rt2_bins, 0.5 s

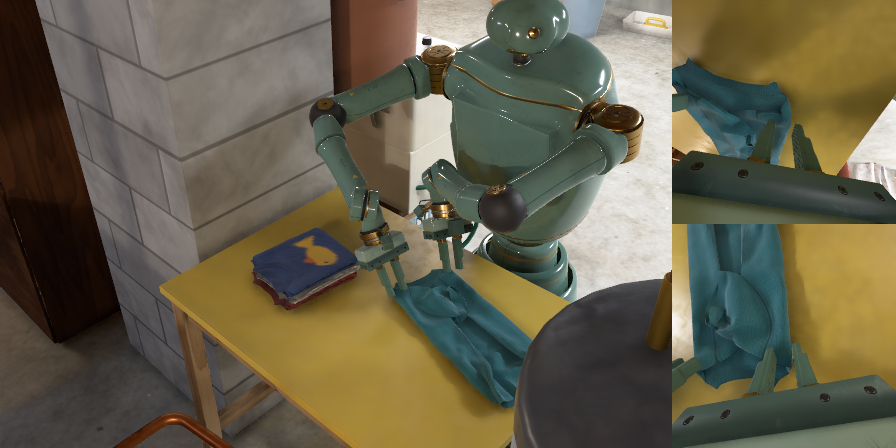R 497 -2 35, -3 47 -88, 98 -13 -11, 24. L 343 33 35, 21 42 -88, -96 25 -11, 24. Base. Camera 1395 875 1098, -52 -63 -58, -75 66 -3

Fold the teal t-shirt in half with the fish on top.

0 128 128 121 131 127 128 200 127 128 122 131 129 129 199 128 128 128
